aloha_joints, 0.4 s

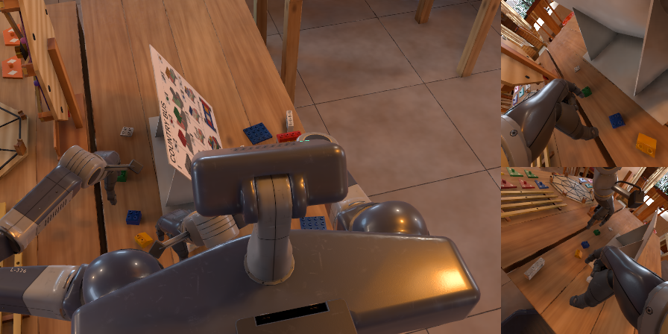R joints -9 76 -82 115 42 -98 94, 291 145 142, -6 15 -99, 92 40 0, 55, tips 15 0 124, 15 95 125, 6 44 74, -10 40 66, -21 39 60. L joints 65 89 -95 103 68 -53 35, 523 259 111, 0 0 -100, -98 18 0, 48, tips 15 -3 124, 15 -90 125, 6 -43 74, -10 -40 66, -21 -39 59. Torso joints 486. Base. Camera -319 101 1129, 63 -13 -77, -21 -98 0
[1.141, 1.562, -1.662, 1.798, 1.181, -0.926, 0.617, 0.50, 0.015, -0.003, 0.124, 0.015, -0.090, 0.125, 0.006, -0.043, 0.074, -0.010, -0.040, 0.066, -0.021, -0.039, 0.059, -0.150, 1.331, -1.423, 2.000, 0.736, -1.702, 1.634, 0.57, 0.015, 0.000, 0.124, 0.015, 0.095, 0.125, 0.006, 0.044, 0.074, -0.010, 0.040, 0.066, -0.021, 0.039, 0.060, 0.486, 0.000, 0.000, 0.000]

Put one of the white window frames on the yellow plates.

[1.140, 1.564, -1.659, 1.799, 1.184, -0.928, 0.617, 0.51, 0.015, -0.003, 0.124, 0.015, -0.090, 0.125, 0.006, -0.043, 0.073, -0.010, -0.040, 0.065, -0.020, -0.039, 0.059, -0.423, 1.239, -1.483, 1.758, 0.569, -1.645, 1.810, 0.57, 0.015, 0.000, 0.124, 0.015, 0.095, 0.125, 0.006, 0.043, 0.073, -0.010, 0.040, 0.066, -0.021, 0.039, 0.059, 0.485, 0.000, 0.000, 0.000]
